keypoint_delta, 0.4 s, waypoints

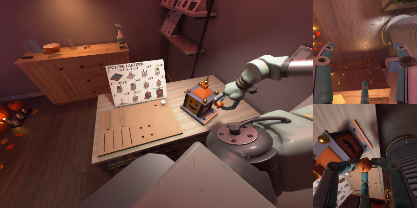R 343 434 424, -14 97 20, -46 12 -88, 32, tips 0 -25 147, 21 12 146, -19 11 146. L -568 365 -185, 0 100 0, 76 0 64, 142, tips 0 82 147, 71 -41 147, -71 -41 147. Base. Head -40 46. Camera 642, 0 72 70, 100 0 0

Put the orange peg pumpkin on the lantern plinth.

R486614529487501484506498508t500510496i489493495m509495496 L500500503500500499500499498 B500500500
